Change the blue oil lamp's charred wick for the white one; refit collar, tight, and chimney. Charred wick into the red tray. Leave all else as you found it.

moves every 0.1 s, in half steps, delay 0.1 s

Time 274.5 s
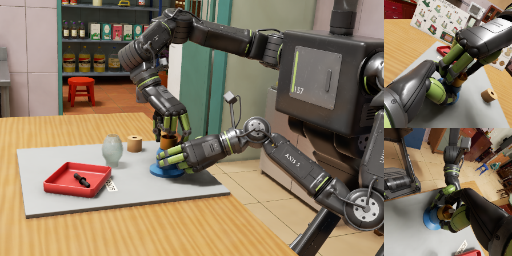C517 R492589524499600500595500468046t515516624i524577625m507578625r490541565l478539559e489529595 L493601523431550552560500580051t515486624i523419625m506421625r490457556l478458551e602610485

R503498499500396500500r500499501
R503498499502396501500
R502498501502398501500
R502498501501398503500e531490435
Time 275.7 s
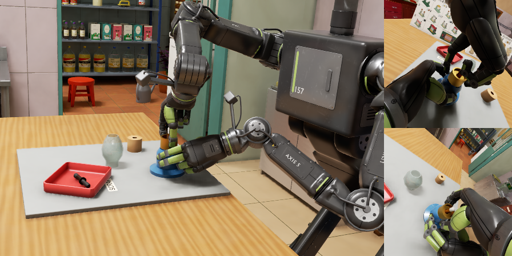C517 R492589523500600499455500589046t515516624i524577625m507578625r490540566l478539559e499518573 L493601523431550553561500580051t515486624i523419625m506421625r490457556l478458551e602610485

R502498501500398500500
R503498499500398500500
R502498501500398500500
R502498501500398500500
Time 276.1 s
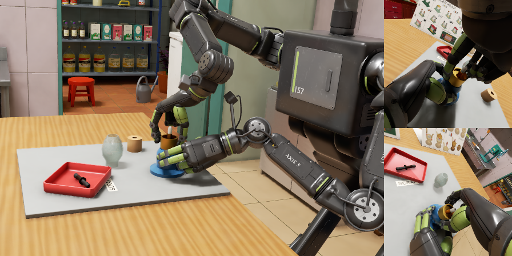C517 R492589523500600499405500531046t515516624i524577625m507578625r490540566l478539559e496512585 L493601523431550553561500580051t515486624i523419625m506421625r490457556l478458551e602610485

R502498501500400500500
R502498501500400500500
R504498501500398500500
R503498503500402500500
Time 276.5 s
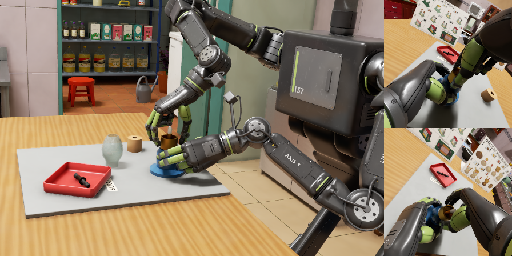C517 R492589523500600500410500456046t515516624i524577625m507578625r490540566l478539559e492513605 L493601523431550553561500580051t515486624i523419625m506421625r490457556l478458551e602610485

R501500503500406500500
R500500500500416500500
R500498500500430500500
R500498500500438500500
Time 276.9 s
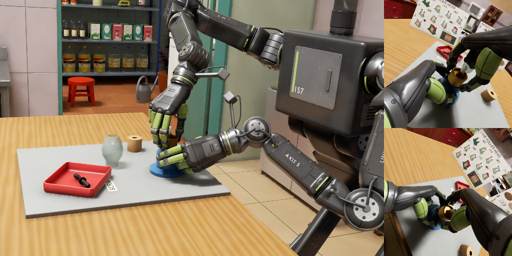C517 R492589524499600500458500409046t515516624i524577625m507578625r490540566l478539559e491516618 L493601523431550552560500580051t515486624i523419625m506421625r490457556l478458551e602610485

R501498498500448500500
R501498498498470499500e499504502
hold
hold
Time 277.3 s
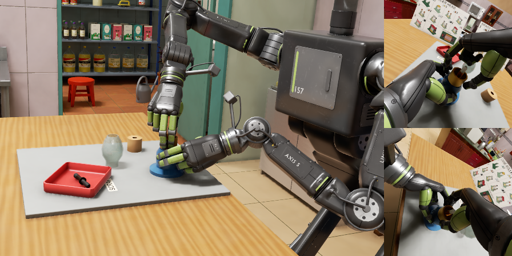C517 R492589524500600499488499401046t515516624i524577625m507578625r490540566l478539559e491517620 L493601523431550552560500580051t515486624i523419625m506421625r490457556l478458551e602610485

hold
Rt500505500i500495500m500495500
hold
Rt501500500i500495500m500495500 Lt505461489i500519497m499518495
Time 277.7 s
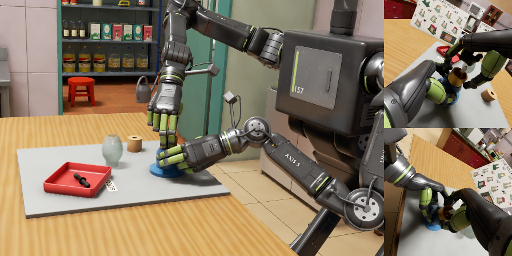C517 R492589524500600499488499401042t515517624i524574625m507575625r490540566l478539559e491517620 L493601523431550552560500580051t515486624i523419625m506421625r490457556l478458551e602610485

Rt500499500i500495500m500495500
Ri500495500m499500500
Ri500498500m500501500
Rt501511498i499496499m500495498
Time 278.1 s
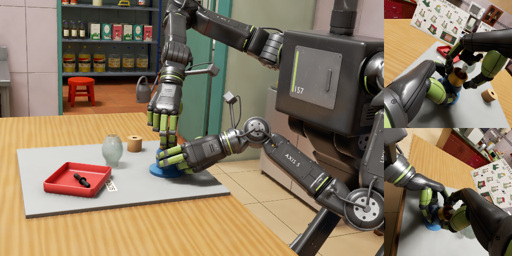C517 R492589523500600499488499401040t515516624i524570626m506572625r490540566l478539559e491517620 L493601523431550552560500580052t516487624i525419625m506421625r490457556l478458551e602610485

Rt502524495i498490497m500488496r500500497l501500498
R502498501
Rt502524494i499488497m499488496r500500497l501500497
Rt501524494m499487496r500500497
Rl500500498
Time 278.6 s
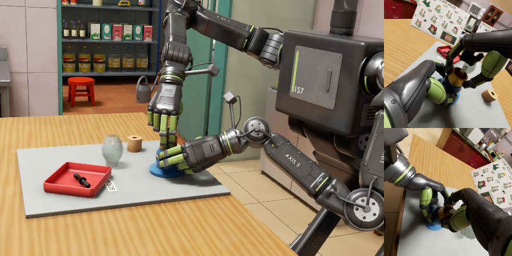C517 R492589523500600499488499401035t515520624i524569625m506571625r490540563l479540556e491517620 L493601523431550552560500580052t516487624i525419625m506421625r490457556l478458551e602610485

Ri498488497r500500497l500500498
Rl500501498
R502498501500506500500t501526493i498487496m500486495r500501497l500501498
R502498501500524500500t502530491i498485496m500484495l500501498
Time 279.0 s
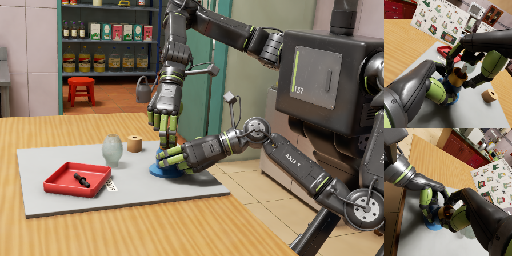C517 R492589523500600499487499401035t515520624i524569625m506571625r490540559l479540554e491517620 L493601523431550552560500580052t516487624i525419625m506420625r490457556l478458551e602610485

R502498501502542501500t503532490i498484495m500483494r500501498l500501498e502492490
R502500501502560501500t502523494i498489497m500487496r500501498l500501498e492522488
R502500501500574500500e488530481
R502498501498584499500t503527492i497487496m499485495r499501499
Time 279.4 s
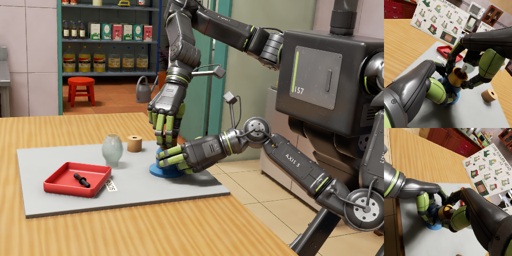C517 R492589523500600500453500412035t515521624i525569625m507572625r490541557l478542551e490519617 L493601523431550552560500580052t516487624i524419625m506421625r490457556l478458551e602610485

R502498501500590500500t503530491i497485496m499483494r499502499
R503500499500592500500t503534489i497483495m499482493
R503498499502594501500
R504498501502594501500
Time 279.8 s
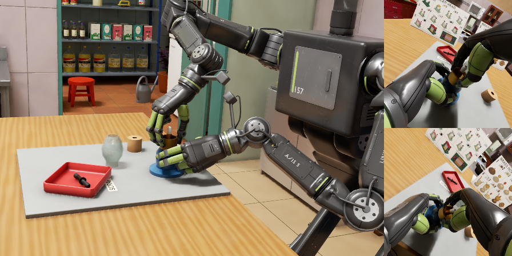C517 R492589523500600499408500461034t515521624i524569625m506572625r490543556l478542551e491518600 L493601523431550552560500580052t516487624i525419625m506421625r490457556l478458551e602610485

R506498502500594500500e523486410
R506498502500592500500
R506498502501592498500
R506498502501580498500
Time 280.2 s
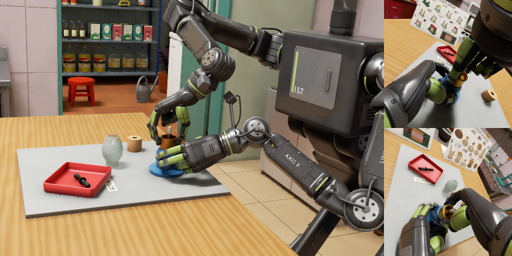C517 R491589523499600499405499531034t515521624i524569625m506572625r490543556l478542551e495518583 L493601523431550552560500580052t515487624i525419625m506421625r490457556l478458551e602610485

R506498502501564498500
R508500503501558498500e513508464
R508500503501556498500e520492465
R508500503501556498500t507533489m499481493e517494470
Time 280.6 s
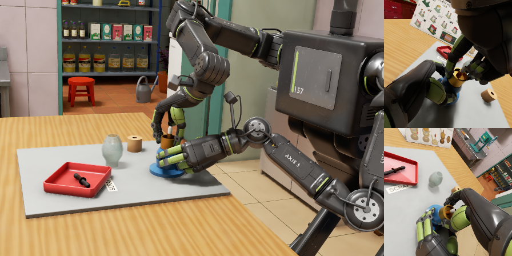C517 R491589523498600500431499572034t512522624i524569625m506572625r490543556l478542551e498519575 L493601523431550553561500579052t514487624i525420625m506420625r490457556l478458551e603610485

R508500503499556497500
R508500503500556496500
R508500503500556496500t510533489e507514481 L500502500500498500500t508461489i497519497
R508500501499544497500e507506488 L500502500
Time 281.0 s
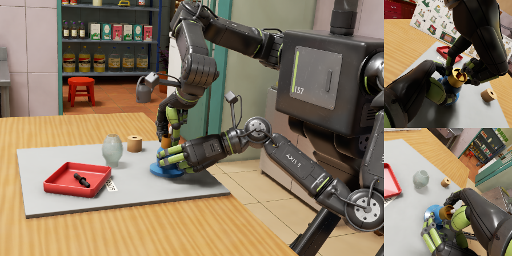C517 R491589523498600500466499594034t509522624i524568625m507572625r490543556l478542551e500521570 L493601523431550553561500579052t513487624i525420625m506420625r490457556l478458551e603610484

R508500501499530497500t513533489m498480492e503506492
R508500501497522497500
R508502501497520497500
R508502501499522497500t515533488 Lt510461489
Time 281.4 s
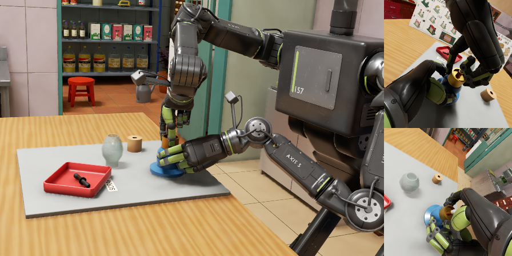C517 R491589524498600500486499599033t509522624i524567625m507572625r490543556l478542551e500522570 L493600523432550554562500579052t513487624i524420626m506420626r490457556l478458551e603610484

R509500499499522497500
R509500499497522497500
R502498501500500500500t516534488 L502498501500500500500
hold
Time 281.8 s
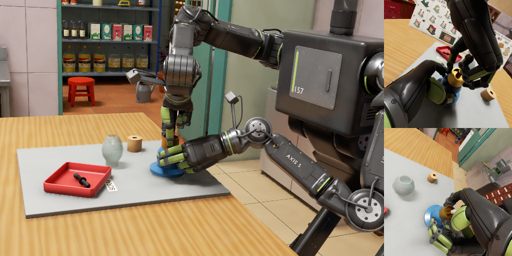C517 R491589524498600501498499600033t509521623i524567625m507572625r490543556l478542551e500523569 L493601523432550554562500578052t514486624i524420626m506420626r490457556l478458551e603609483

hold
Rt516534488
hold
Rt515533489m499481493
R504496501498496499500t508516497i499493498m499491497 Lt510461489
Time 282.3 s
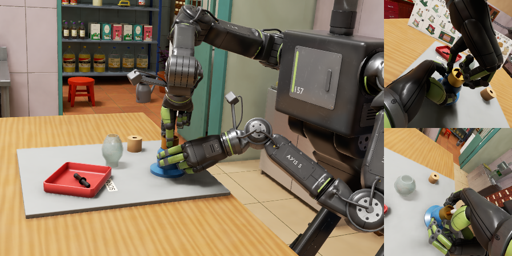C517 R491589524497600501493498600034t511521624i524567625m506572625r490543556l478542551e500523569 L493601523433550555563500578052t514486624i524419626m506420626r490457556l478458551e603609483

R504496501498484499500t499500500i500501500m500501500
R504496501498480499500t500498500i500502500m500502500
R502496501498482499500t500497499i500504500m500504500
R502498501499488497500t502490499i500512500m500511500r500498502l500499502
